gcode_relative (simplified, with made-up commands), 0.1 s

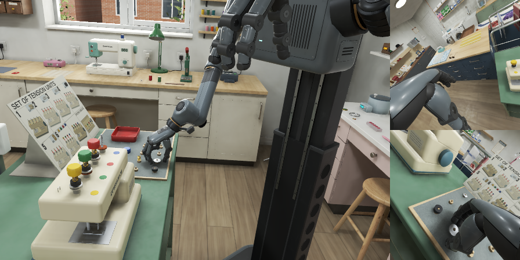R 317 -347 26, 3 -1 -100, 93 -37 4, 37, tips 17 19 124, 26 73 125, 6 73 125, -13 40 64. L 549 259 542, 0 0 -100, -100 0 0, 96, tips 17 13 122, 29 -106 123, 6 -107 125, -18 -107 121. Camera 858 515 597, -59 -70 -40, -78 62 6

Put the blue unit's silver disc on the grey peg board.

T1 G91 G1 X0.0 Y0.0 Z0.0 A0.0 B0.0 C0.0 S35.7
T1 M100 (ring) 0.3 0.0 1.0
